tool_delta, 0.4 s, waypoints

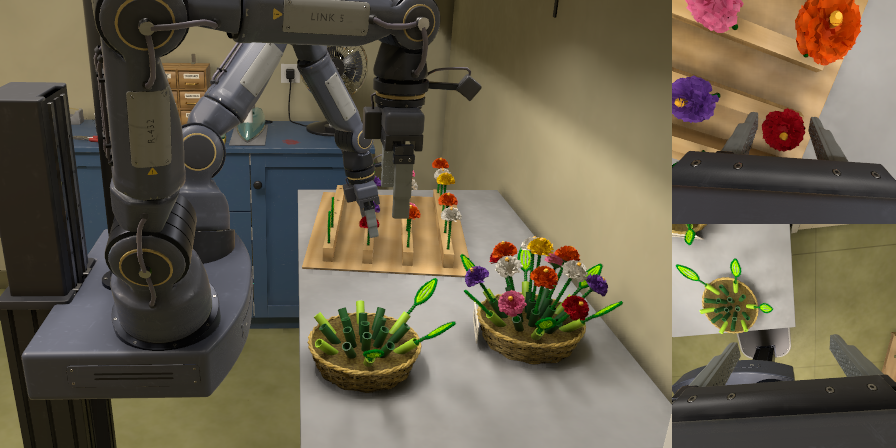R 85 308 870, 0 100 0, 5 0 -100, 110. L 94 621 1512, 20 98 4, 18 0 -98, 62. Base. Camera 1512, 1 38 93, 100 -2 0

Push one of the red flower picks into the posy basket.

R500500500 L499500499500500500447 B500500500
